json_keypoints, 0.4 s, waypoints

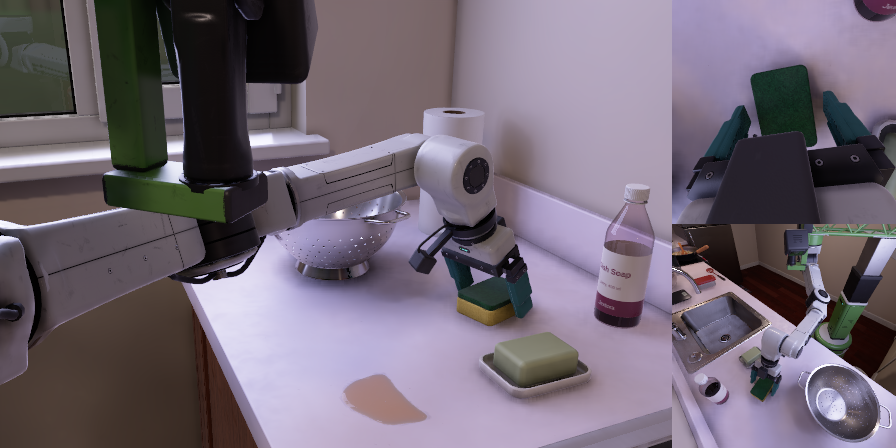R 552 723 28, 21 40 -89, 88 -48 0, 94. Camera 668 -154 430, -36 87 -33, 92 38 1
{"arm": {"points": [526.5, 675.6, 135.2, 502.1, 750.1, 27.9, 602.4, 695.9, 28.0]}}

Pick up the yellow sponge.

{"arm": {"points": [527.6, 676.9, 131.5, 503.1, 751.2, 24.2, 603.4, 697.1, 24.3]}}
